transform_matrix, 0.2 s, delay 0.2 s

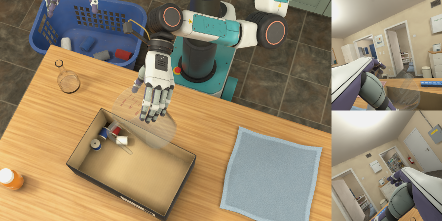R 462 -252 326, 86 49 -12, 51 -81 30, 93, tips 15 -10 122, 21 103 119, 4 105 123, -13 105 119, -28 101 98. L 638 1 277, 65 -18 -74, -70 -51 -50, 93, tips 16 18 120, 22 -107 116, 4 -102 123, -12 -96 120, -28 -97 101. Camera 988 206 1236, -34 -13 -93, -34 94 -1
right matrix: -0.050 0.507 0.860 0.462 0.321 -0.808 0.495 -0.252 0.946 0.301 -0.122 0.326; gripper: 0.093; thumb: 0.015 -0.010 0.122; index: 0.021 0.103 0.119; middle: 0.004 0.105 0.123; ring: -0.013 0.105 0.119; little: -0.028 0.101 0.098
left matrix: 0.285 -0.702 0.653 0.638 -0.840 -0.511 -0.182 0.001 0.461 -0.497 -0.735 0.277; gripper: 0.093; thumb: 0.016 0.018 0.120; index: 0.022 -0.107 0.116; middle: 0.004 -0.102 0.123; ring: -0.012 -0.096 0.120; little: -0.028 -0.097 0.101

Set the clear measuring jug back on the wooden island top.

right matrix: -0.051 0.507 0.860 0.462 0.320 -0.808 0.495 -0.253 0.946 0.301 -0.122 0.327
left matrix: 0.364 -0.749 0.554 0.566 -0.609 -0.642 -0.466 -0.051 0.704 -0.168 -0.690 0.263; thumb: 0.010 0.002 0.123; index: 0.023 -0.097 0.119; middle: 0.005 -0.078 0.123; ring: -0.012 -0.090 0.121
